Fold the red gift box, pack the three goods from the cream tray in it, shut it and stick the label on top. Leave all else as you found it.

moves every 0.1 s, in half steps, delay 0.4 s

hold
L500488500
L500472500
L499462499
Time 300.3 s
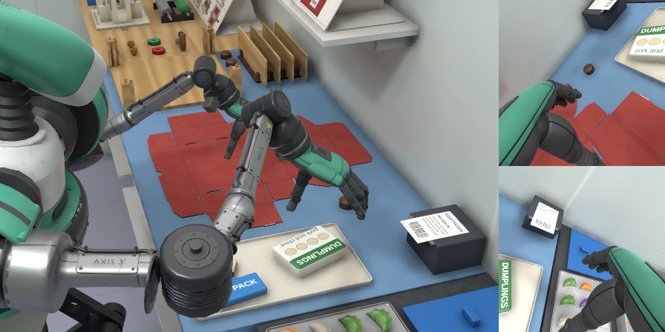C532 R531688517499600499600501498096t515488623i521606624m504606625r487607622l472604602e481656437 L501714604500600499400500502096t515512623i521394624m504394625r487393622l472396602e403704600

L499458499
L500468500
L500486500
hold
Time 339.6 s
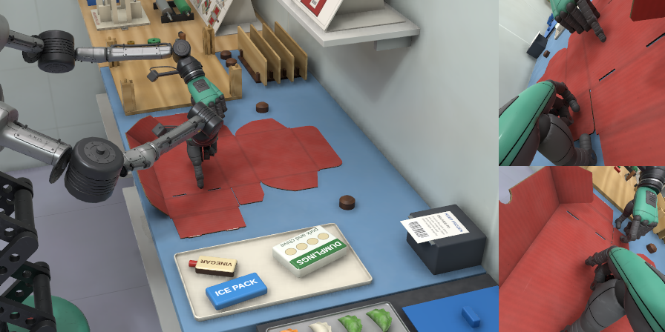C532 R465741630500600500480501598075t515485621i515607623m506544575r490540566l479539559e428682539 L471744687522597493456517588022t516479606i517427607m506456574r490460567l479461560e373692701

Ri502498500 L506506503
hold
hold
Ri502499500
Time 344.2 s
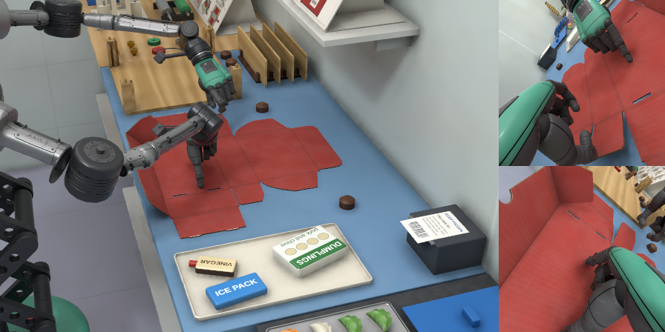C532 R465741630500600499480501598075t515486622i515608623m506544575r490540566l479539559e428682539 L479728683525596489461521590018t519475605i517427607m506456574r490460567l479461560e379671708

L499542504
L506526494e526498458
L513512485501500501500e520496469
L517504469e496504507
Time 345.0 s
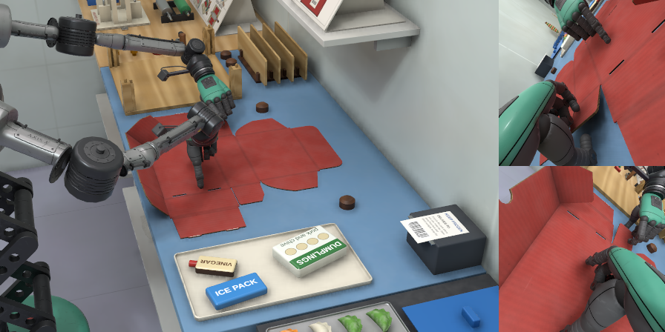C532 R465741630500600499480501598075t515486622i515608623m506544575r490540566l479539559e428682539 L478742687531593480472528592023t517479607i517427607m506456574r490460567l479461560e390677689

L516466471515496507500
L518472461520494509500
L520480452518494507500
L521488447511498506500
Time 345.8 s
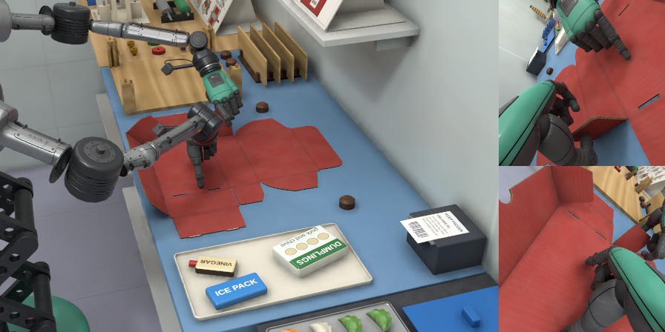C532 R466741630500600499480501598075t515486622i515608623m506544575r490540566l479539559e428682539 L483732672525597496467513594023t517480607i517427607m506456574r490460567l479461560e385672700

L516540468t499499500
L513540476
L510534485
L507524493
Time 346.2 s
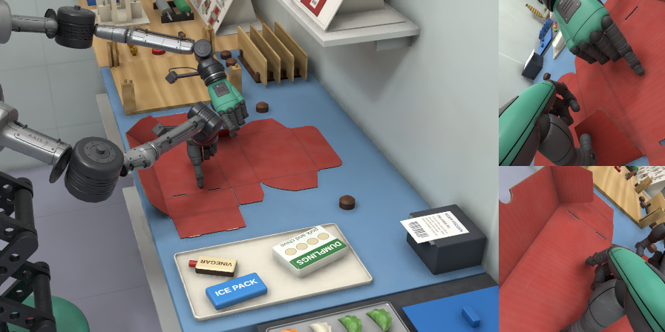C532 R466741630500600499480501598075t515486622i515608623m506544575r490540566l479539559e428682539 L487734661525597497468512594022t517479606i517427607m506456574r490460567l479461560e389673693

L507514499
hold
Lt501500501
hold
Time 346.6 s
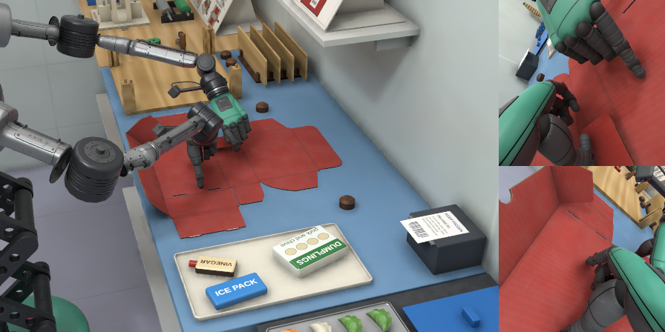C532 R466741630500600499480501598075t515486622i515608623m506544575r490540566l479539559e428682539 L488741656525597497468512594022t516478606i517427607m506456574r490460567l479461560e392676687

hold
Lt501501502
Ri502499500
hold
hold
Lt501501502
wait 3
R499538493t498508502i502499500 L503508503t501501502
R499510493t500517504i501493503 L500492511e494488523
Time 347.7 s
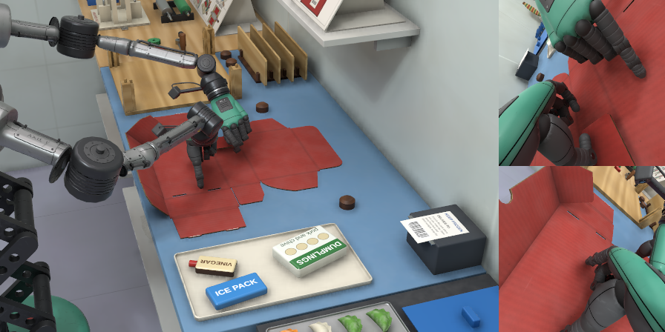C532 R465741630501600499480501598075t515486622i515608623m506544575r490540566l479539559e428682539 L488741656525597497467511594022t516479606i517427607m506456574r490460567l479461560e392676686

R499472493t501519502i500487503 L497472523t501502502e490478535
R496432496t501519496i500486503 L494458537e484476541
R490406496503502500500t501512491i500490500 L485452542
R486414491506512500500t500508488i500490494 L480438528500500506500t500500499
R486432486510522499500t500503494i500489488 L480420508501500510500t499502498i499497500
R489462480511526497500t500503496i500491492 L469430485501498516500t498507502i498492504
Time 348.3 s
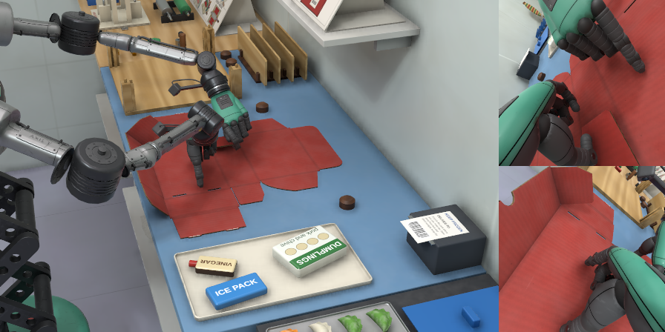C532 R465739629499600498479501598061t514498624i516602625m506544575r490540566l479539559e428681538 L488739658525597497467511594023t517479608i517427607m506456574r490460567l479461560e391674690

R488486476513526499500t500510496i500490499m500500498r500500498l500500499 L454452470503498520500t498512511i498487513
R486496474511526500500t500502496i500499497m500500499r500500499l500501500 L438484457503498520500t499513515i499484517e483472528
R485496476510526499500t500503498i500498499 L431510450503498520500t501516514i500486513e483482525
R483498474511528497500t500505499i501494497m500500498r500500498l500500498e472490446 L431530450501498518500t500515508i501489506e483496520
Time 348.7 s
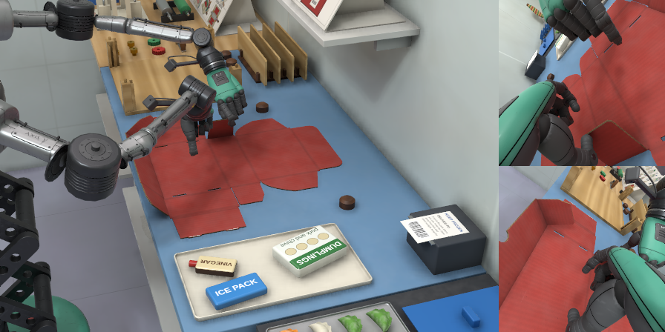C532 R463721628500600503488497599038t515511613i515585620m506544575r490540566l479539559e428675530 L485725664522598497467510594024t517480607i517427607m506456574r490460567l479461560e388667698

R481504469513528499500t501511498i502488498m500500497r500500497l500500497 L437544452500498514500t502512503e486508514
R482504467511528500500t500508498i501491498l501500497 L457560467500498508500t499506500i500495500e491520506
R482506467510528499500t500503499i500497499m500500497r500500497l501501498 L475580483500500506500e499534496
R481504469510524499500t499489501i498511497m500500503r500500502l500499502 L489574494e502534490
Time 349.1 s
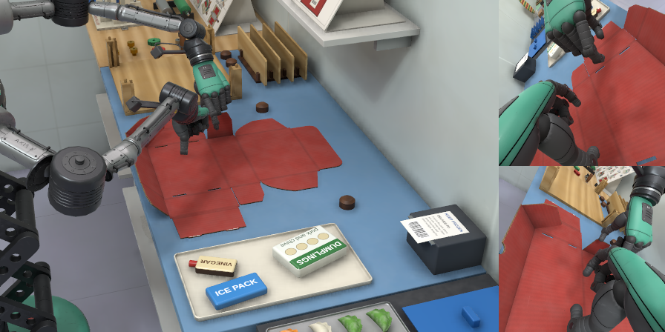C532 R460718623503599511508489599031t515516610i515580615m506544573r490540565l479539559e423675518 L472719655508600500464503593049t516496622i515408624m506456574r490460567l479461560e384661705

R479504467510522499500m500500504r500500502l500499503 L496556499
R479504467509520497500 L499530499
R475506466507520499500r500500502
R468508456508520500500l500500501 Lt500499500
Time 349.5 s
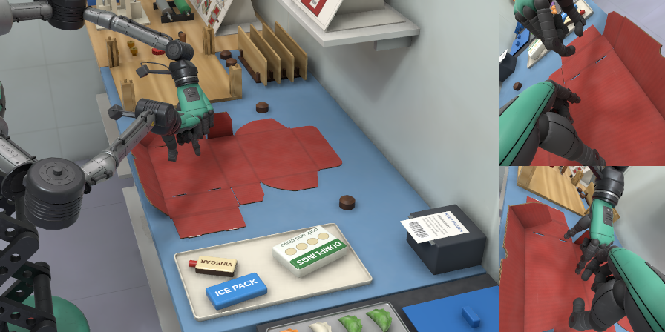C532 R457719616508598518529481594017t516525608i517569613m506544570r490540562l479540556e416673506 L462732648500600500463500593064t516507625i515401626m506456574r490460567l479461560e382665706

R458512446508520500500 Lt500494502i500503501m500500498r500500498l500500499
R454518444506514500500 Lt500493502i500504501m500500497r500500497l500500497
R458526451503508500500 Lm500500497
R475546466 Lm500500497r500500497l501500497
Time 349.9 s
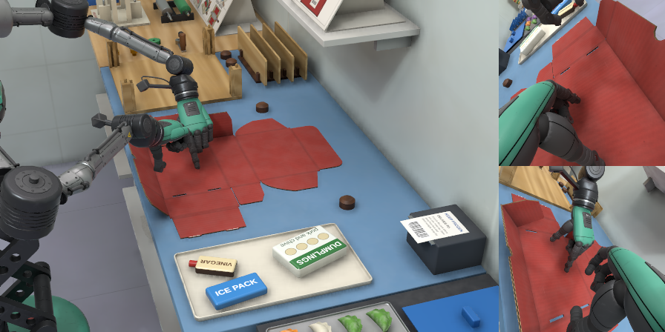C532 R452719609512597523543474586033t515514609i515580610m506544574r490540564l479539559e408671497 L461740648500600500463500593064t515508624i515401626m506456574r490460567l479461560e382669705

R489564480 Lt501494501i501504501m500500497r500500497l501499498
R499566493 Lm500500497r500500497l501499498
R503556500 Lm500500497r500500497l500500498
R504534501 Lt500496501i500502501m500500497r500500497l500500498
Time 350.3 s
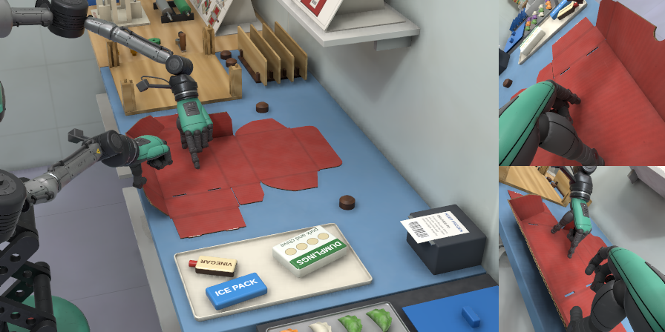C532 R443723598516595526552470580034t515514609i515581610m506544574r490540566l479539560e396665488 L461739648500600500463500593061t515506625i514403626m506456572r490460564l479461557e382669705

Lt500497501i500501500r500499498
Lt500498501i500499500l500499499
Lt500499500l500499500
Lm500500501r499499501l500500501
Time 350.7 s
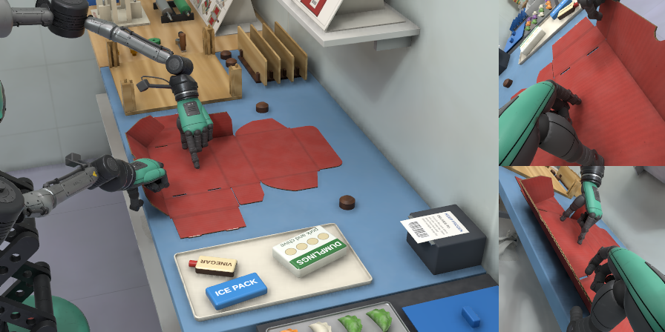C532 R442736595515595526552470580034t515514609i515581610m506544574r490540566l479539560e395668488 L461739648500600500463500593059t515504625i515404627m506456568r490460561l479460555e382669705

Lm500500502r499500502
hold
R503498500 Lr500500501l500500501
Lm500500501
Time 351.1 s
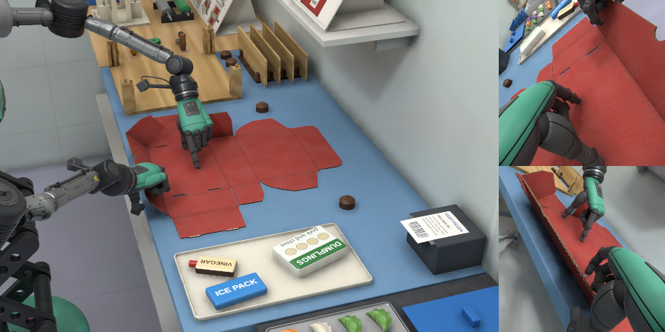C532 R442737595515595526552470580034t515514609i515581610m506544574r490540566l479539560e395669488 L461739648500600500463500593060t515504625i515403626m506456566r491459559l479459553e382668705

Lt501500500i500499500r500500501
Lm500500501l501500501
Lm500500501r500500501
L499508501m500500502r500500501
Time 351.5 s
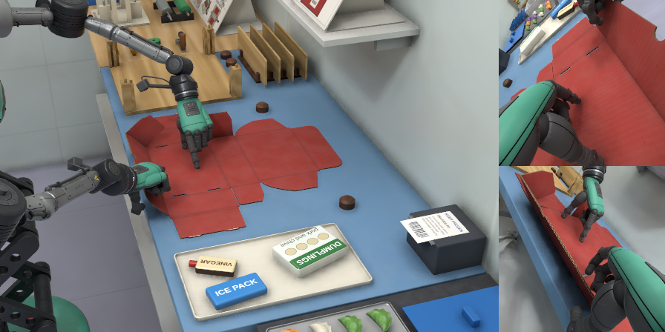C532 R442737595515595526552470580034t515514609i515581610m506544574r490540566l479539560e395669488 L461739648500600500463500593060t515504625i515403626m506456568r490459561l478460555e382668705

L499514501t500501500l500501501
L499518501i500498500r500500501
L497524503
L497530503t500498500i500499500
L497536503
L499538504t500498501
L497540506t500498500i500498499
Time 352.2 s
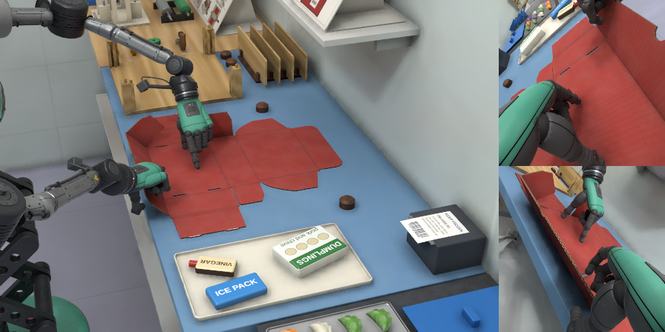C532 R442737595515595526552470580034t515514609i515581610m506544574r490540566l479539560e395669488 L461740647500600500463500593061t515506625i515403626m506456571r490459562l478461556e382669704

Lt500499500i500497499
R504502501 L497542506t500498500i500498499
Li500497500
Lt500498501m500500501r500500501l501500501
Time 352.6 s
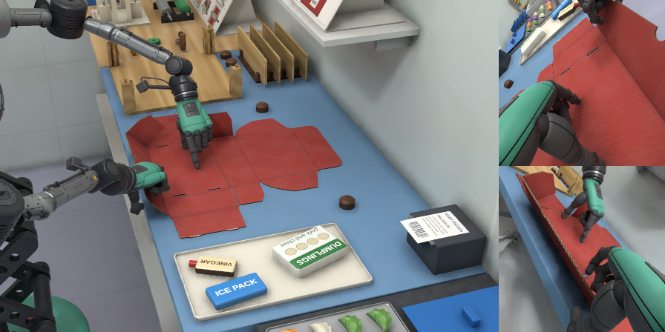C532 R442737595516595526552470580034t515514609i515581610m506544574r490540566l479539560e395669488 L461740647501600499463501593062t515507624i515404627m506456571r490459563l478461557e382669704

hold
Li500496499
Lt500499500m500500501
R513496504500494500500 Lr500501501l500500501
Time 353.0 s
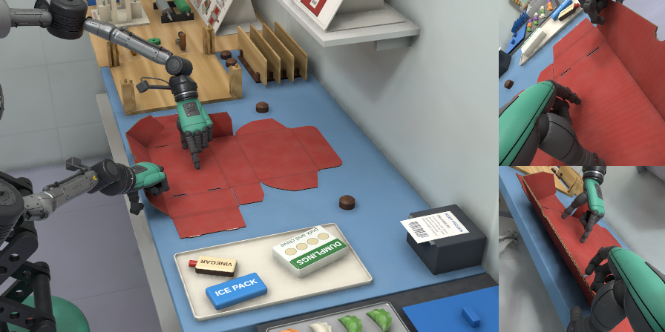C532 R441737595516595526552470580034t515514609i515581610m506544574r490540566l479539560e395669488 L462740647501600499463502593063t515508624i515404626m506456571r490459563l478461557e382670704

R524486507499484499500 Lm500500501
R532476510499480499500 Lt500499500
R537472512500486500500 Lm500500501
R532478510500486500500
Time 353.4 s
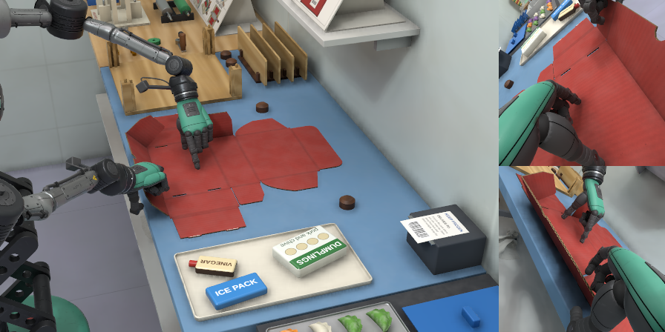C532 R441737595516595526552470580034t515514609i515581610m506544574r490540566l479539560e395669488 L462740647501600499463502593062t515507625i515404626m506456572r490459564l479461558e382670704

R531486509499478501500
R530488510499472501500
R529488516500466500500 Lr500500501
R528488523501464501500
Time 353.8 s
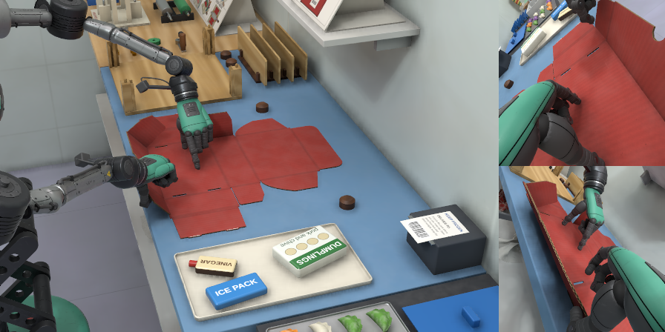C532 R447732597514595527542469585034t515513609i515581610m506544574r490540566l479539560e399667490 L462740647501600499463501593063t515508624i515404626m506456573r490460565l479461558e382670704

R524488530501462501500
R518488533500462500500
R514490537500462500500
R509492538499464501500
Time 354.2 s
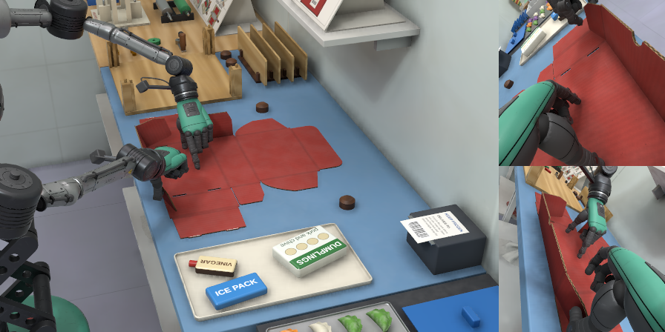C532 R452729599508595529525470592034t515513610i515581610m506544574r490540566l479539560e404666493 L462740647501600499463501593063t515508624i515404626m506456573r490460565l479461558e382670704

R502494540499464501500t500501499
R495498541500466500500
R484498544500480500500
R473500543
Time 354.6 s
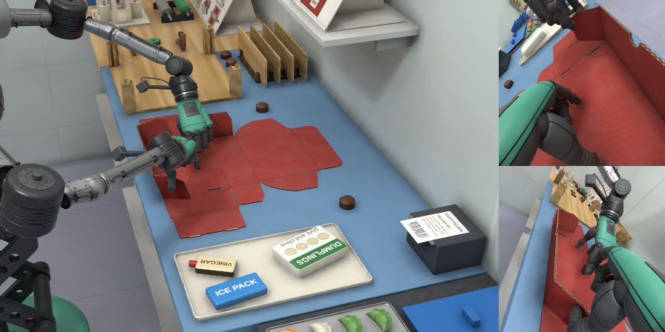C532 R454726605500595531498469595035t515513610i515581610m506544574r490540566l479539560e411672501 L462740647501600499463501593063t515508624i515404626m506456573r490460565l479461559e382670704

R463506539
R458512535t500501500e504500504
R457520528
R462524518
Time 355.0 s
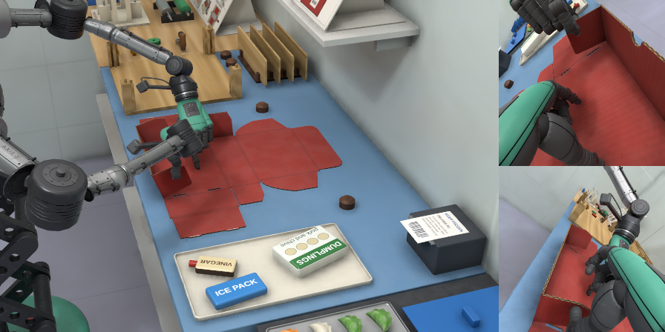C532 R452724614493595530477469592034t516513609i515581610m506544574r490540566l479539560e418675510 L462740647501600499463501593063t515508624i515404626m506456573r490460565l479461559e382669704

R467524509
R476520504
R486516503
R499508501
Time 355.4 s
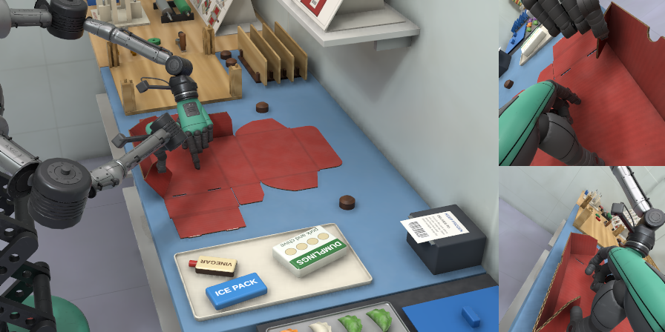C532 R442726621493595530477470592034t515514609i515581610m506544574r490540566l479539560e419676512 L462740647501600499463501593063t515508624i515404626m506456573r490460565l479461559e382670704

R521494505
R538476505
R538456502t500499501
R537444492t501503498i501496497e509474497
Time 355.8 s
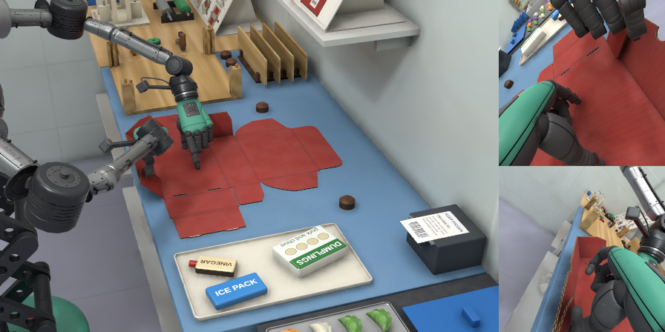C532 R436730622493595530477469592033t515514609i515581610m506544574r490540566l479539560e417677511 L462740647501600499463501593063t515508624i515404626m506456573r490460565l479461559e382670704

R554450467497500500500t501505497i501495497e504470490
R574468444494500500500i501495498
R587486435492500500500t501503499i501497500
R590498435487500498500t500502500i500498500
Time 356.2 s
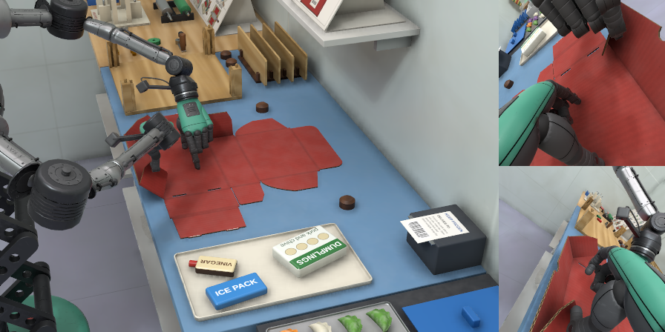C532 R441724623493595530477469592033t515514609i515581610m506544574r490540566l479539560e419676512 L462740647501600499463501593063t515508624i515403626m506456573r490460565l479461559e382670704

R589506436487500498500t500505499i500495498m500500498r500501499l500501498
R583512433487500498500t499500500i500498500m500499500r500500501l500501500
R568526423487500498500t500503499i500496499m500500499r500500499l500500499e503490500
R552538416490500498500t501499501i500501501m500500501r500500501l501500501e496490490
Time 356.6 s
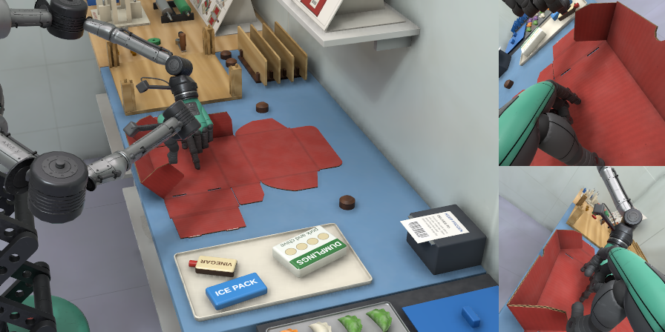C532 R454716612494596527477473593026t516519606i516575608m506544574r490540566l479539560e419671510 L462740647501600499463501593063t515508624i515403626m506456573r490460565l479461559e382670704

R544546410493500498500t500501500i500498500
R537554414493500498500t501499501i500502501
R531568431i500501500
R523580449t500499500
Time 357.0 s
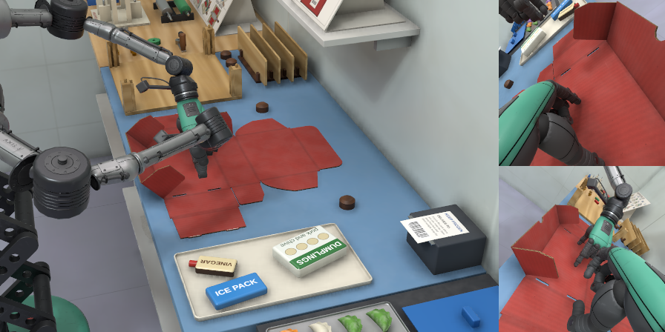C532 R470718596495598518476481595022t516521606i517572607m506543574r490540566l478539559e420670511 L462740647501600499463501593063t515508624i515403626m506456573r490460565l479461559e382670704

R515578475
R507562493
R506536500
hold
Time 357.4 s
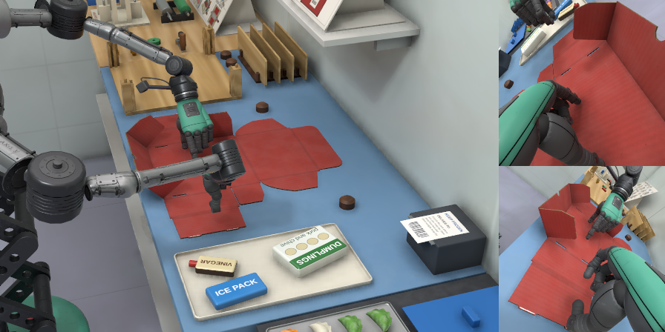C532 R477729578497599514476485596022t517521607i517572608m506544574r490540566l479539559e418671509 L462740647501600499463501593063t515508624i515403626m506456573r490460565l479461559e382670704

hold
hold
hold
R506504503
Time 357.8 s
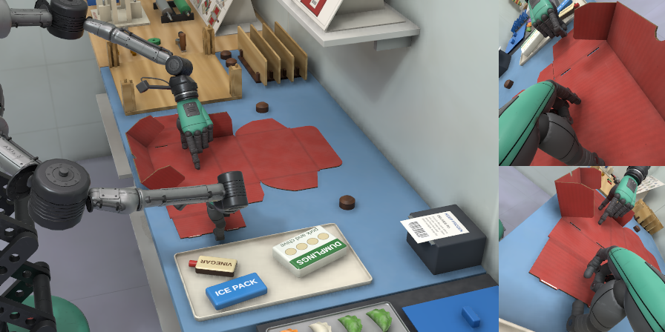C532 R479742574496599514476486596022t517521606i517572607m506544574r490540566l479539559e418676511 L462740647501600499463501593063t515508624i515403626m506456573r490460565l479461559e382670704

R508506503
R508508503
hold
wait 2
R504506501
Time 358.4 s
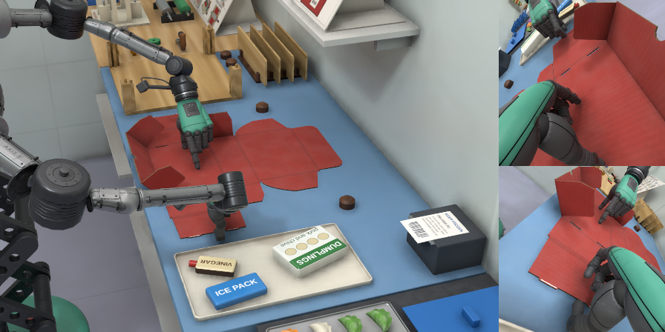C532 R479742574497599514476486596022t517521606i517572607m506544574r490540566l479539559e419676512 L462740647501600499463501593063t515508624i515403626m506456573r490460565l479461559e382670704

R504510501
R504514501
R504514501
R504512501
R504504501
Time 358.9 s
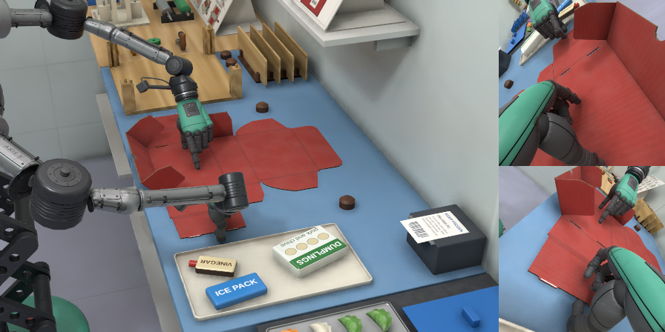C532 R479743574497599514476486596022t517521606i517572607m506544574r490540566l479539559e419676512 L462740647501600499463501593063t515508624i515403626m506456573r490460565l479461559e382670704

Rt500500501
hold
hold
hold
hold
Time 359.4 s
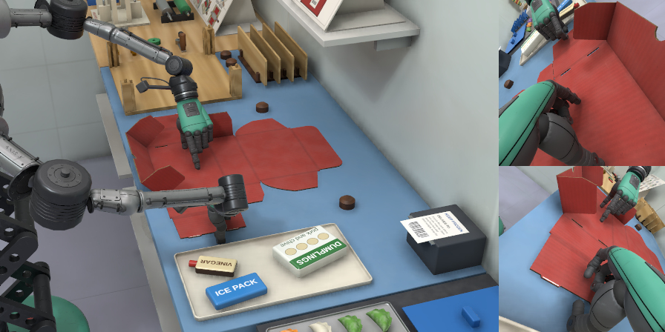C532 R479744574497599514476486596022t516521606i517572607m506544574r490540566l479539559e419677512 L462740647501600499463501593063t515508624i514403626m506456573r490460565l479461559e382670704

R506504503
R506504506
R503504509
R501504510
R503504509
R504504510
R504504510
R504504510
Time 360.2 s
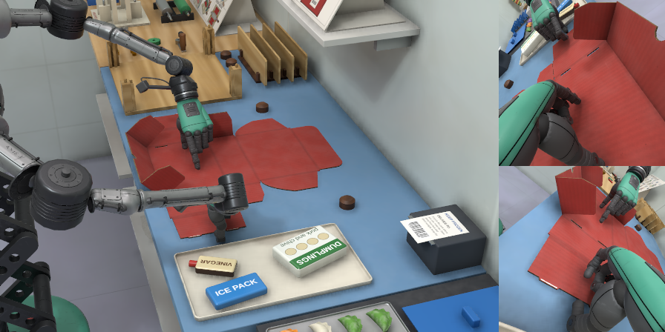C532 R479744575497599514476486596022t516521607i517572607m506544574r490540566l479539559e419677513 L462740647501600499463501593063t515508624i515403626m506456573r490460565l479461559e382670704

R503506511
R504504501t500501499
hold
Rt500502499
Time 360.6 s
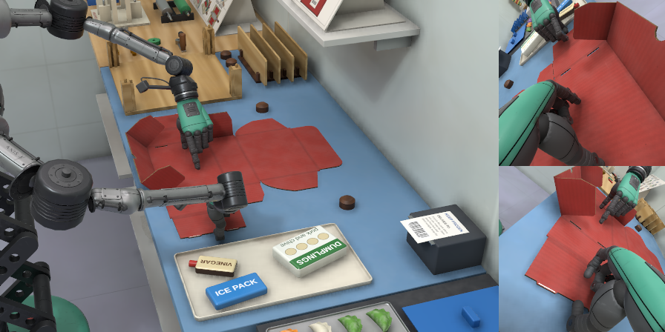C532 R478744577497599514476486596023t517520607i517572607m506544574r490540566l479539559e419677513 L462740647501600499463501593063t515508624i514403626m506456573r490460565l479461559e382670704

hold
hold
R506504503
Rt500502499
R504504504
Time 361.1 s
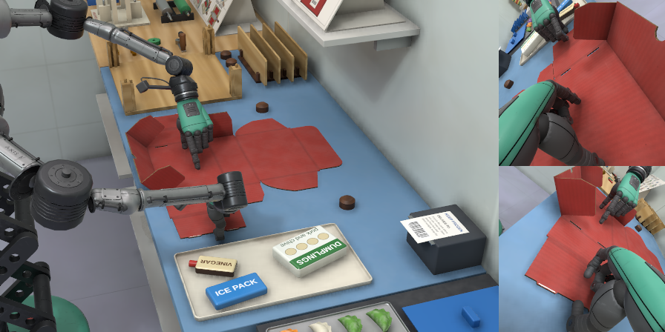C532 R478744577497599514476486596023t517521607i517572607m506544574r490540566l479539559e419677513 L462740647501600499463501593063t515508624i514403626m506456573r490460565l479461559e382670704

R504504507
R503504509
hold
R504500507
R503494509
R503486509
R503482509t499503498
R501480510503500503500t499504498
R501478513508500503500
R501476516515498504500
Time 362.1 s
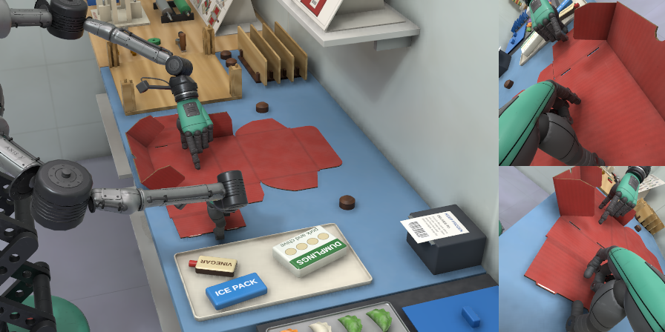C532 R479743577497599514476486596023t517520607i517572607m506544574r490540566l479539559e419677513 L462740647501600499463501593063t515508624i515403626m506456573r490460565l479461559e382670704

R500474517524498507500t499504498
R500476520530500510500
R500476523534500512500t499505499
R498480524534498512500
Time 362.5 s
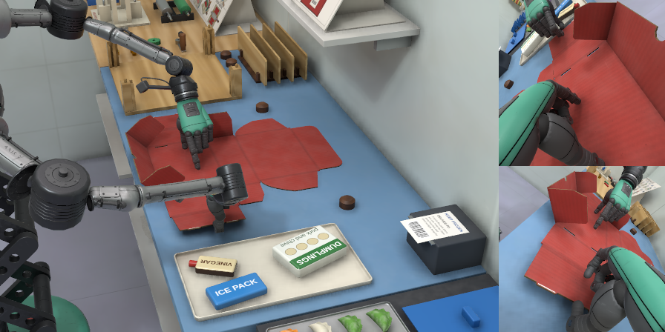C532 R478738578496599516477483596023t517520606i517572607m506544574r490540566l479539559e418676511 L462740647501600499463501593063t515508624i514403626m506456573r490460565l479461559e382670704

R497484525532498510500
R498488527532500510500
R498490527531500512500t500502501
R497494528523498509500t500500502
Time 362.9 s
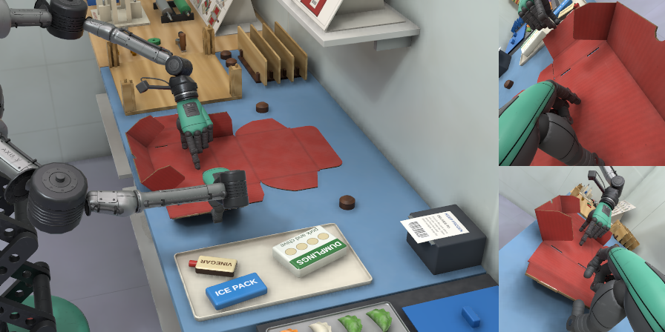C532 R477731581491593536478463590022t517521605i517572607m506544574r490540566l479539559e417678511 L462740647501600499463501593063t515508624i514403626m506456573r490460565l479461559e382670704

R501496530513500504500
R522484526494504497500t500497503
R548474520479510490500
R556478523476512487500t499497502
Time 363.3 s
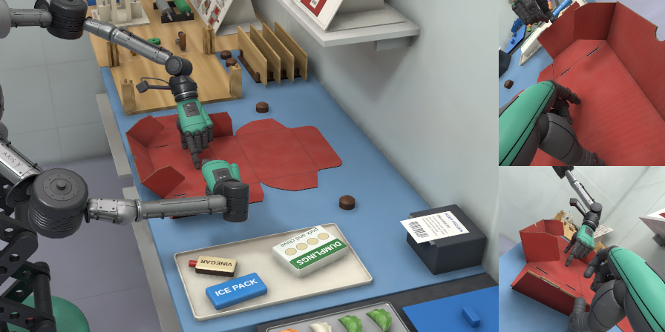C532 R476725586485581557481441579019t516524604i517572607m506544574r490540566l479539559e417682513 L461740647501600499463501593063t515508624i514403626m506456573r490460565l479461559e382670704

R552496528476510487500t500498500
R548508529478510488500
R548510529478510488500
R542516529480510488500
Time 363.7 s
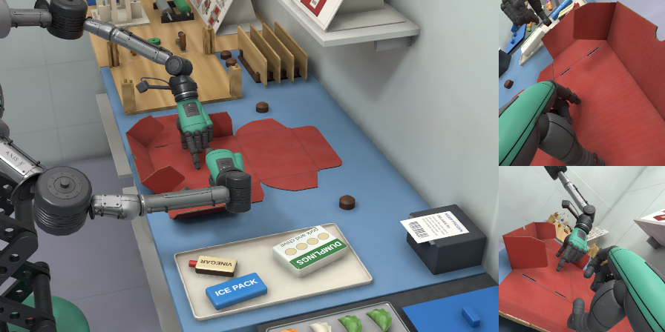C532 R480721591489583555482444581020t516523607i517572607m506544574r490540566l479539559e419681515 L462740647501600499463501593063t515508624i514403626m506456573r490460565l479461559e382670704

R539520526480510488500
R536524523482508490500
R534528523482508490500
R522556517482508490500
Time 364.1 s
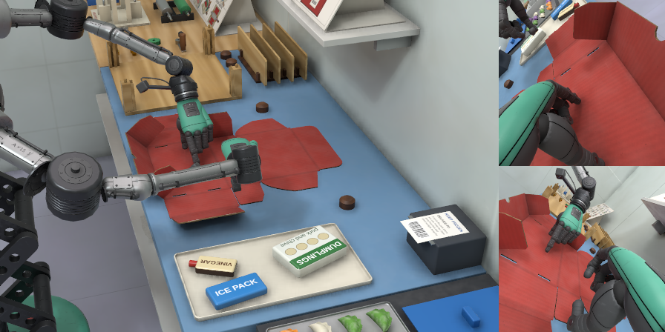C532 R490721596500591541484460590022t516521607i517572607m506544574r490540566l479539559e423678521 L462740647501600499463501593063t515508624i514403626m506456573r490460565l479461559e382670704

R507584510483508491500
R499586504490506496500e494520506
R499566501496502499500
R500538500499500499500
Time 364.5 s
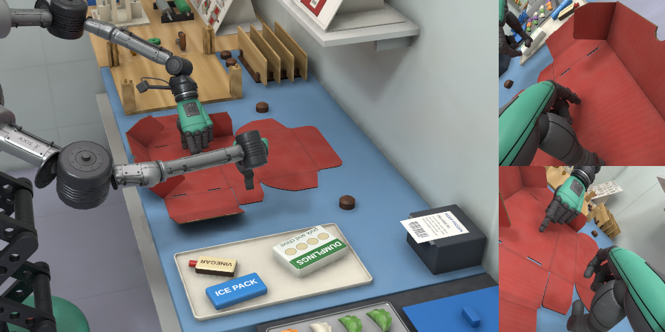C532 R497725600510596527487474596022t516521607i517572607m506544574r490540566l479539559e426676527 L462740647501600499463501593063t515508624i515403626m506456573r490460565l479461559e382670704

R501518501
hold
hold
hold
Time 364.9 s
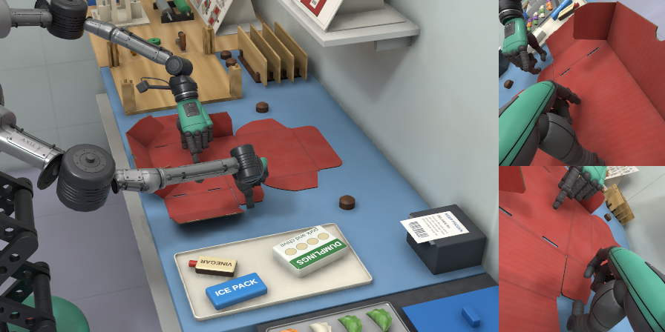C532 R497741601515597519490483598022t516521607i517572607m506544574r490540566l479539559e426680530 L462740647501600499463501593063t515508624i515403626m506456573r490460565l479461559e382669704

R506508503
R506512503
R504514501
R504514501
R504504501
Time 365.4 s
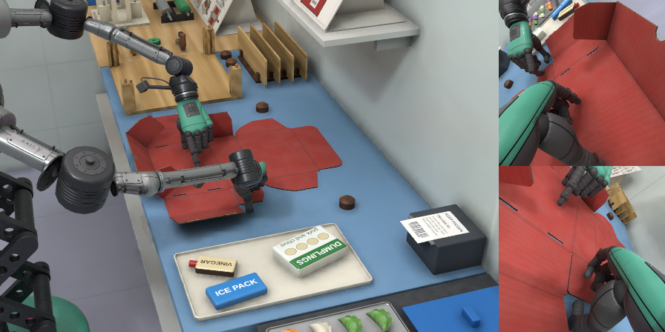C532 R497743601516597519490483598022t516521607i517572607m506544574r490540566l479539559e425681529 L462740647501600499463501593063t515508624i515403626m506456573r490460565l479461559e382669704

hold
hold
hold
hold
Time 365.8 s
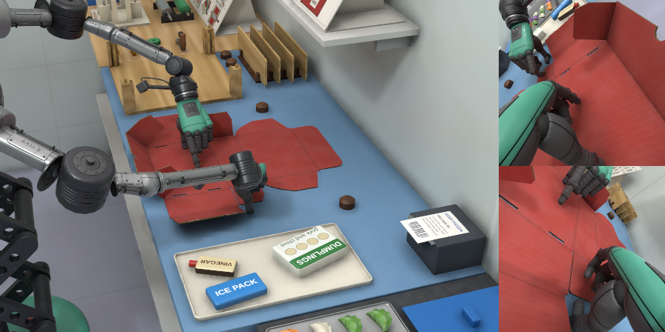C532 R497743601516597519490483598022t516521606i517572607m506544574r490540566l479539559e425681530 L462740647501600499463501593063t515508624i514403626m506456573r490460565l479461559e382669704

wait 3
R503506506
R503506509
R501506510
R503504509
R504506510
